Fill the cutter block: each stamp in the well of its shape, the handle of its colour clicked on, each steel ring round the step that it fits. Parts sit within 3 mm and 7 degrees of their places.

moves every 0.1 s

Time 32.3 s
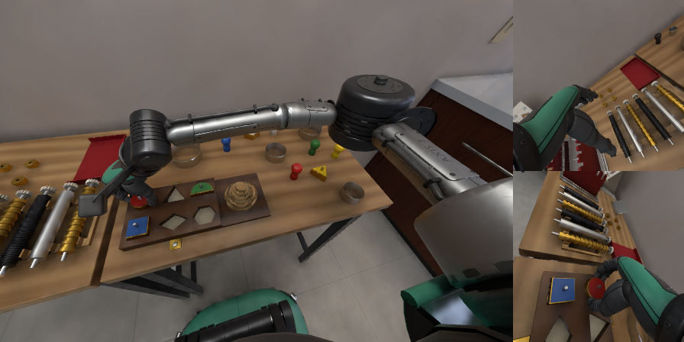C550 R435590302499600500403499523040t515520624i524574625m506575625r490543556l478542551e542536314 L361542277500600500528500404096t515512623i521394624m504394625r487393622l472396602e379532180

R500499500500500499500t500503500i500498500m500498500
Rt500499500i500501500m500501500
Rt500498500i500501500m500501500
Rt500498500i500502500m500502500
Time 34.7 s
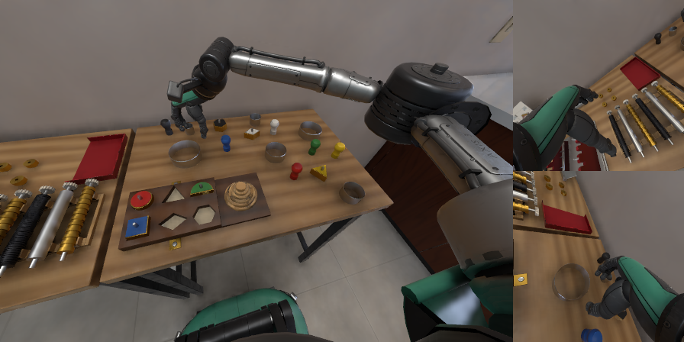C550 R456578354500600500412500547057t515512624i524583625m507583625r490540566l479539560e557531315 L361542277500600500528500404096t515512623i521394624m504394625r487393622l472396602e379532180

R521499547500507500500
R521500547500507500500
R519500545501507500500
R516500538501506500500
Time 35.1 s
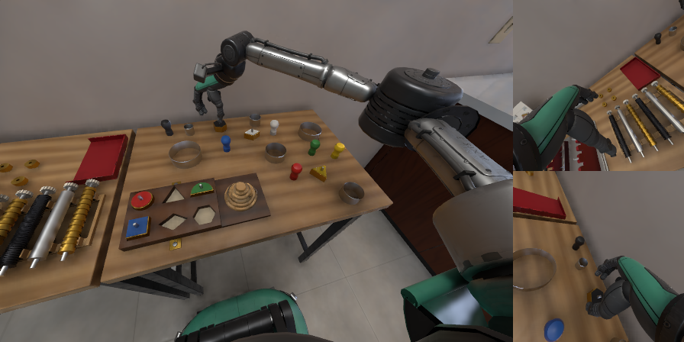C550 R465578375500600500417500556057t515512624i524583625m507583625r490540566l479539560e555533315 L361543277500600500528500404096t515512623i521394624m504394625r487393622l472396602e379532180

R512499527501504500500
R506499513
R501499503
hold
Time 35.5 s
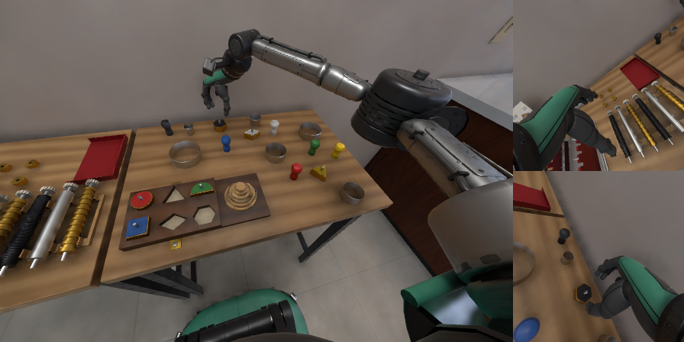C550 R468578382500600500419500559057t515512624i524583625m507583625r490540566l479539560e552533315 L361542277500600500528500404096t515512623i521394624m504394625r487393622l472396602e379532180

hold
hold
R501510500
R501521500499499500500e500507500
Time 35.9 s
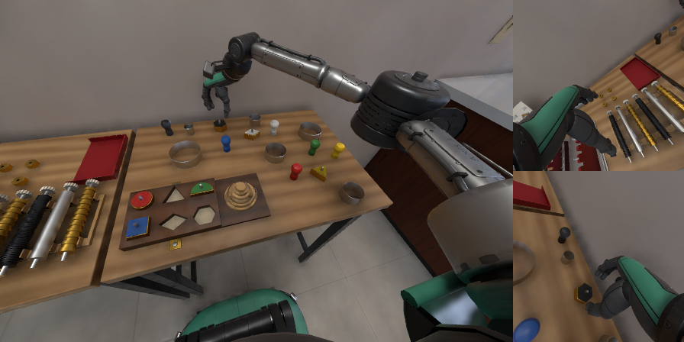C550 R468581382500600500419500559057t515512624i524583625m507583625r490540566l479539560e553534315 L361542277500600500528500404096t515512623i521394624m504394625r487393622l472396602e379532180

R500529500e499510499
R499529500500499501500t500503500i500497500m500497500e499512499
R500522500t500508500i500491500m500492500
R501513500t500511500i500488500m500488500
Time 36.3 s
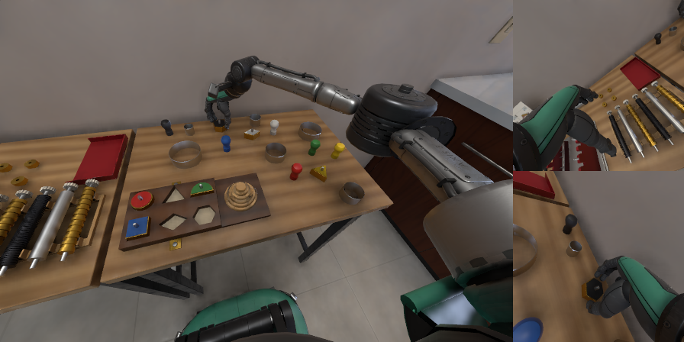C550 R468592382499600500418500558046t515517624i524577625m507577625r490540566l479539560e552538315 L361542277500600500528500404096t515512623i521394624m504394625r487393622l472396602e379532180

R500505500t500504500i500498500m500498500l500500499
Rt500498500i501500500m500499500
Rt500504499i500497499m500498499
Rt501510498i499493499m500494498r500500497l500500498
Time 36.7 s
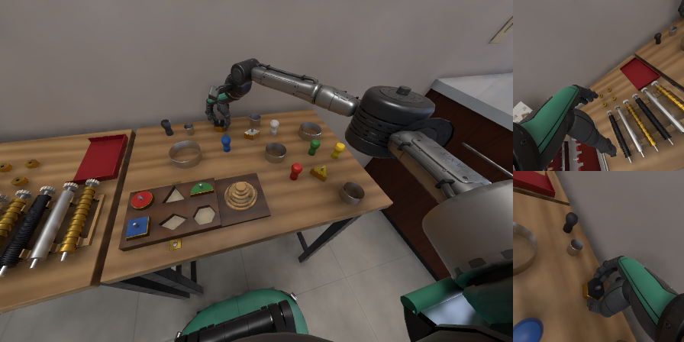C550 R467593382499600500418500558041t515519624i524574625m507574625r490540566l479539559e552539315 L361542277500600500528500404096t515512623i521394624m504394625r487393622l472396602e379532180

Rt501514498i499493499m500493498l501500497
Rr500500497
Rt501514498i499493499m499493499r500500497l501501498
Ri499492499r500500497l500500498
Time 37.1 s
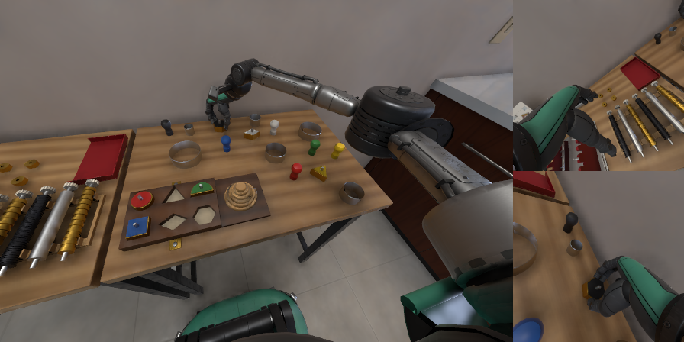C550 R467593382499600500418500558039t515520624i524574625m506574625r490540562l479540556e552539315 L361542277500600500528500404096t515512623i521394624m504394625r487393622l472396602e379532180

Rr500500497l500500498
R500498499
Rm500493498r500501497l500501498
R501499500
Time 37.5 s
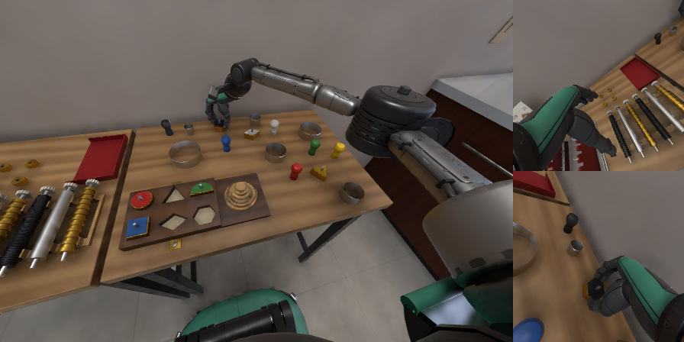C550 R467592382499600500418499558039t515520624i523573625m506573625r491541558l479540553e552539315 L361542277500600500528500404096t515512623i521394624m504394625r487393622l472396602e379532180

hold
Rt500514497r499501498l500501498
R500492499
R500479498
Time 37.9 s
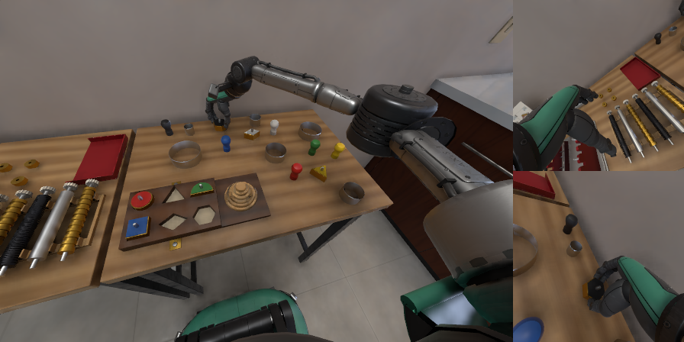C550 R468590382499600500418500558039t515520624i523573625m506573625r490542556l478541551e552539315 L361542277500600500528500404096t515512623i521394624m504394625r487393622l472396602e379532180

R500468488500499500500r500502499
R500464473500496500500
R501470459500495500500
R502481450499494500500e530488496
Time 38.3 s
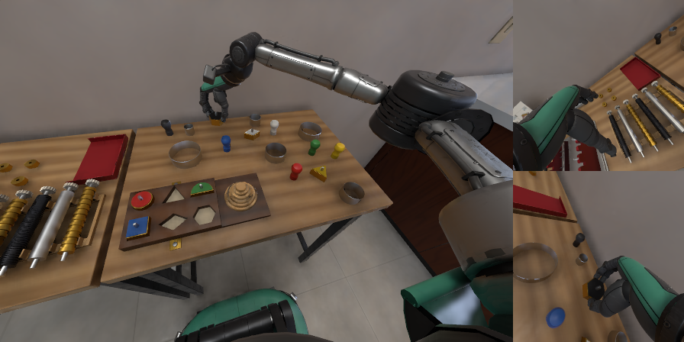C550 R468577369499600500415499553039t514519624i523573625m506573625r490543556l478541551e561533315 L361542277500600500528500404096t515512623i521394624m504394625r487393622l472396602e379532180

R502491445499493499500e528491495
R502496444499493499500e526495494
R502500444499493500500e522498494
R501500444499492500500
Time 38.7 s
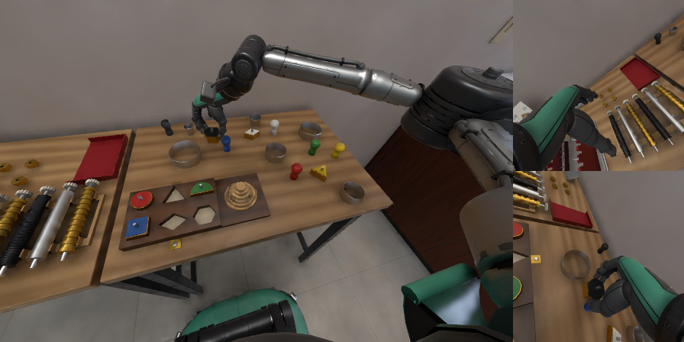C550 R469576345500600500410499544039t514519624i523573625m506573625r490543556l478541551e572530312 L361542277500600500528500404096t515512623i521394624m504394625r487393622l472396602e379532180

R501500443499492500500
R502500443499493499500
R502500443499493499500e511497496
R501501443499493500500e508496497
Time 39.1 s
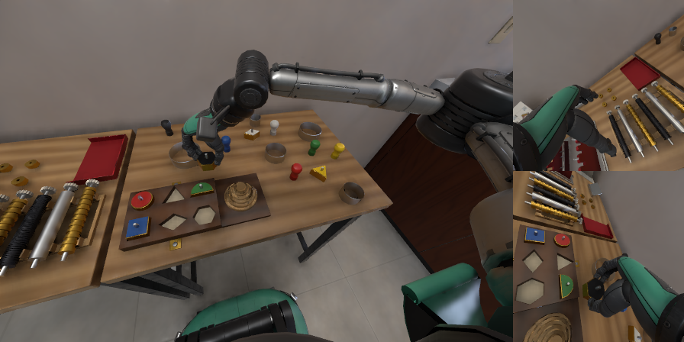C550 R471576320500600500406500534039t514520624i523573625m506573625r490543556l478541551e578530310 L361543277500600500528500404096t515512623i521394624m504394625r487393622l472396602e379532180

R501503443499493500500
R502507444499493499500
R502513452500494499500
R502521465500495500500
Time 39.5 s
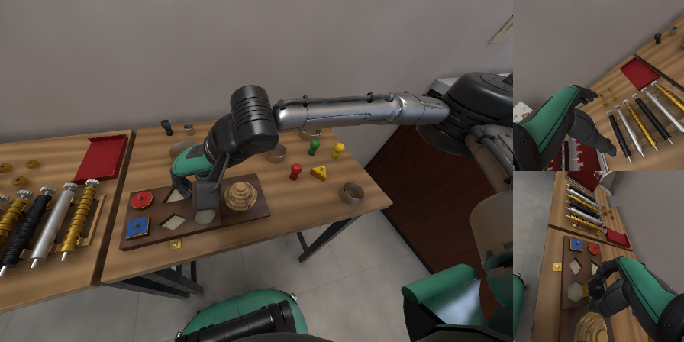C550 R472580299501600501403500526039t514520624i523573625m506573625r490543556l478541551e579531310 L361543277500600500528500404096t515512623i521394624m504394625r487393622l472396602e379532180

R501519480
R500509492
hold
hold
hold
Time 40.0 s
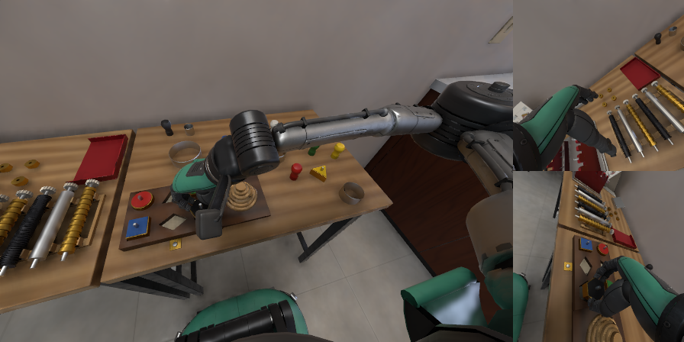C550 R472584295500600500403500524039t514520624i523573625m506573625r490543556l478541551e578534310 L361543277500600500528500404096t515512623i521394624m504394625r487393622l472396602e379532180

R500504501
R499509501500499500500e499501501
R499509500
R500507500
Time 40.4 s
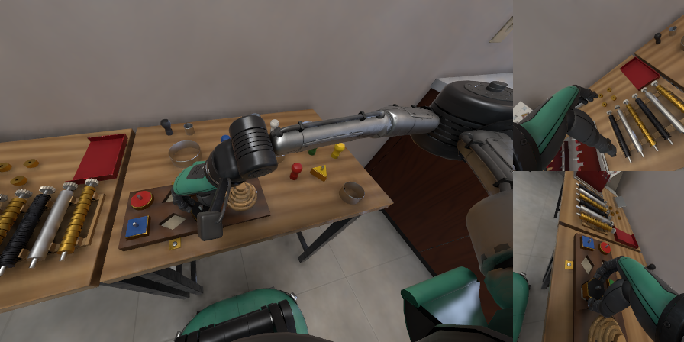C550 R471586295500600500403500523039t514520624i523573625m506573625r490543556l478541551e578534310 L361542277500600500528500404096t515512623i521394624m504394625r487393622l472396602e379532180

R501507500
R501509500
R500506500
hold
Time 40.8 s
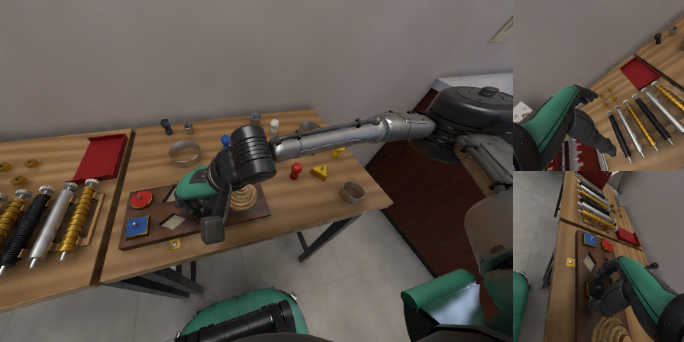C550 R472590295500600500403500523039t514520624i523573625m506573625r490543556l478541551e578536310 L361542277500600500528500404096t515512623i521394624m504394625r487393622l472396602e379532180

R500500499
hold
Rt501510498i500495499m500495499
R500499500t500504500i500498500m500498500
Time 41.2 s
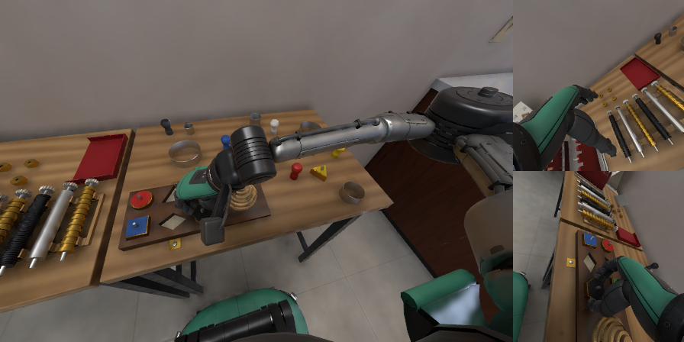C550 R472590295500600500403500523039t514519624i524573625m506573625r490543556l478541551e578536310 L361542277500600500528500404096t515512623i521394624m504394625r487393622l472396602e379532180

Rt500499500i500501500m500501500
Rt500499500m500501500
Rt500499500i500502500m500502500
Rt500498500i500503500m500502500
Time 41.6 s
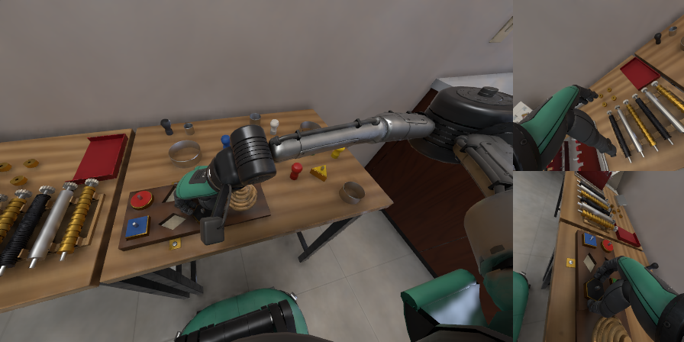C550 R471589295500600500403500523043t514517624i524575625m506575626r490543556l478541551e578536310 L361542277500600500528500404096t515512623i521394624m504394625r487393622l472396602e379532180

Rt500495500i500506500m500505500r500499501l500499501
Rt501496500r500499502l501498503
Ri500503500r500498506l501498505
R501493500r500499504l500499504
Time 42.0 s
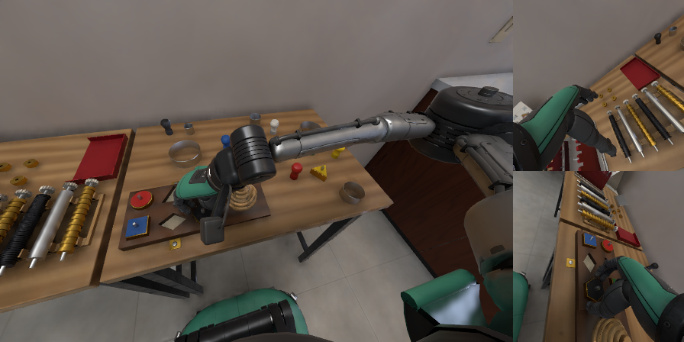C550 R472589295500600500403500523052t515513624i524580625m506580626r490541560l479539555e578536310 L361542277500600500528500404096t515512623i521394624m504394625r487393622l472396602e379532180

R502479501m500501500r500497504
R511471505i500501500r500499505l500500502
R526474512
R539482518m500501500l501500502
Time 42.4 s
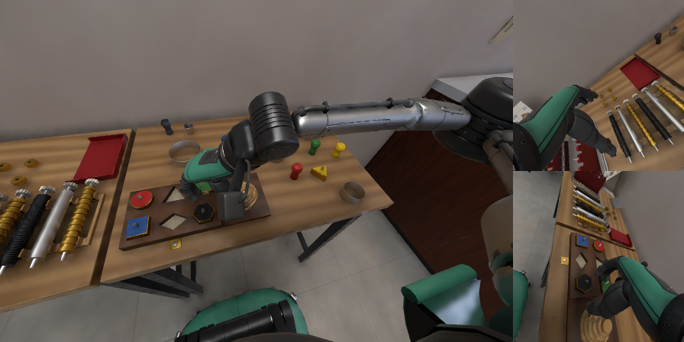C550 R479579299500600501403500523053t515513624i524581625m506581626r490540565l478539557e585531307 L361542277500600500528500404096t515512623i521394624m504394625r487393622l472396602e379532180

R545491521499499500500e546495470
R547497522l500500502e545497465
R546500522500499500500
R546500522500499500500l500500501
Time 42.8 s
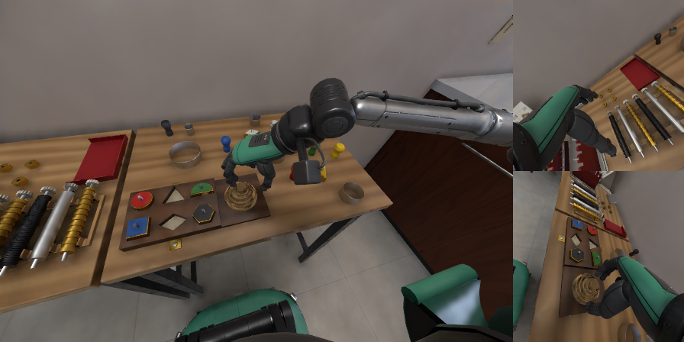C550 R499578309500600500402500522054t515513624i524581625m506581626r490540566l478539559e604531293 L361543277500600500528500404096t515512623i521394624m504394625r487393622l472396602e379532180

R546500522
R546500522500499499500
R546501522
R546500522500499500500
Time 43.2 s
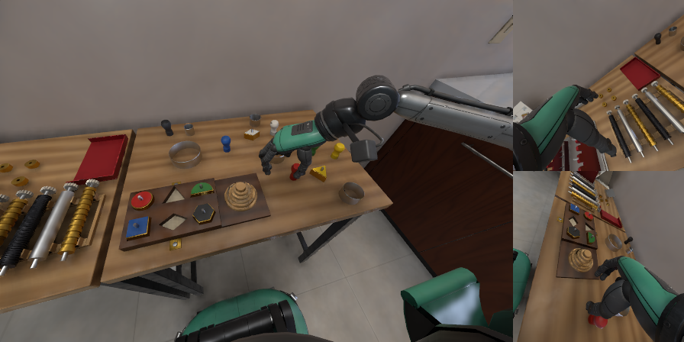C550 R519578318500600500402500521054t515513624i524581625m506581626r490540566l478539559e616532278 L361543277500600500528500404096t515512623i521394624m504394625r487393622l472396602e379532180

R547500522500498500500
R547500522
R546500522
R543500520500499499500
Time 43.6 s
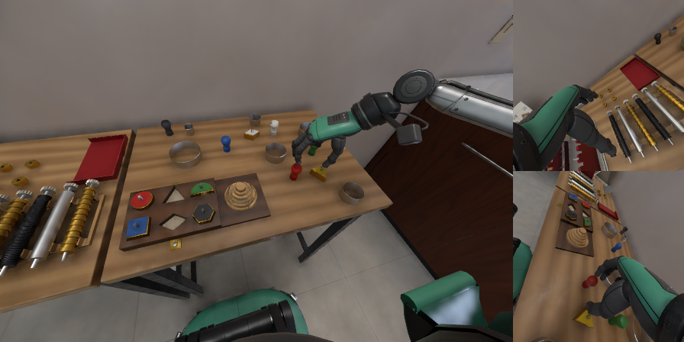C550 R539578328499600500402499519054t515513624i524581625m506581626r490540566l478539559e620531267 L361543277500600500528500404096t515512623i521394624m504394625r487393622l472396602e379532180

R536501517
R525501512
R511500506
hold
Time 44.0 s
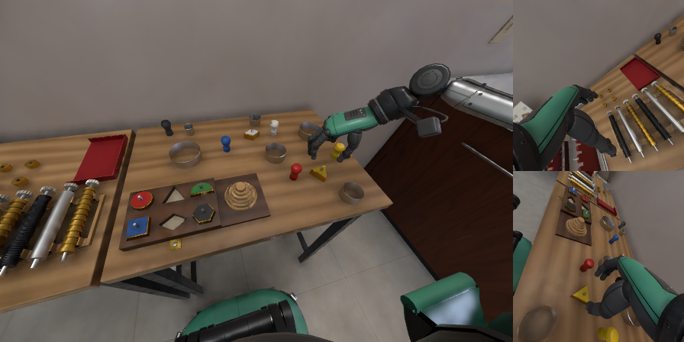C550 R548578333500600500402500518054t515513624i524581625m506581626r490540566l478539559e621531264 L361543277500600500528500404096t515512623i521394624m504394625r487393622l472396602e379532180

hold
R500500499
hold
R500505500
